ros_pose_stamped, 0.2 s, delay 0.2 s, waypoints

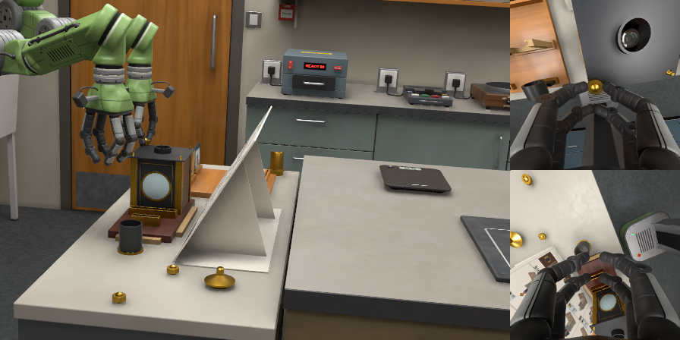R 458 -355 199, 0 0 -100, -91 42 0, 14, tips 18 -15 147, 18 15 147, -18 14 146, -18 -15 147. L 435 -27 168, 0 0 -100, -19 -98 0, 19, tips 19 17 146, 18 -18 146, -18 -7 143, -18 7 143. Base. Camera 863 -1706 543, -8 97 -25, 99 9 6
right_pose: {position: {x: 0.4576, y: -0.3547, z: 0.1993}, orientation: {x: 0.538, y: -0.843, z: -0.001, w: 0.001}}
right_gripper: {position: 0.0139}
right_thumb: {thumb_x: 0.0184, thumb_y: -0.0152, thumb_z: 0.1467}
right_index: {index_x: 0.0184, index_y: 0.0147, index_z: 0.1466}
right_middle: {middle_x: -0.0184, middle_y: 0.0145, middle_z: 0.1465}
right_ring: {ring_x: -0.0184, ring_y: -0.0147, ring_z: 0.1466}
left_pose: {position: {x: 0.4349, y: -0.0266, z: 0.1676}, orientation: {x: -0.995, y: 0.097, z: 0.000, w: 0.001}}
left_gripper: {position: 0.0188}
left_thumb: {thumb_x: 0.0188, thumb_y: 0.0173, thumb_z: 0.1460}
left_index: {index_x: 0.0184, index_y: -0.0175, index_z: 0.1462}
left_middle: {middle_x: -0.0184, middle_y: -0.0070, middle_z: 0.1429}
left_ring: {ring_x: -0.0184, ring_y: 0.0068, ring_z: 0.1429}
base: {forward: 0.0000, left: 0.0000, turn_left: 0.000}

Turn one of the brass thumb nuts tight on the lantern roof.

right_pose: {position: {x: 0.4579, y: -0.3539, z: 0.1997}, orientation: {x: 0.538, y: -0.843, z: -0.001, w: 0.001}}
right_gripper: {position: 0.0143}
right_thumb: {thumb_x: 0.0184, thumb_y: -0.0153, thumb_z: 0.1468}
right_index: {index_x: 0.0184, index_y: 0.0150, index_z: 0.1467}
right_middle: {middle_x: -0.0184, middle_y: 0.0148, middle_z: 0.1466}
right_ring: {ring_x: -0.0184, ring_y: -0.0151, ring_z: 0.1467}
left_pose: {position: {x: 0.4443, y: -0.0150, z: 0.1684}, orientation: {x: -0.875, y: 0.484, z: 0.002, w: 0.001}}
left_gripper: {position: 0.0047}
left_thumb: {thumb_x: 0.0189, thumb_y: 0.0084, thumb_z: 0.1429}
left_index: {index_x: 0.0184, index_y: -0.0050, index_z: 0.1419}
left_middle: {middle_x: -0.0184, middle_y: -0.0059, middle_z: 0.1419}
left_ring: {ring_x: -0.0184, ring_y: 0.0057, ring_z: 0.1418}
base: {forward: 0.0003, left: 0.0008, turn_left: 0.000}
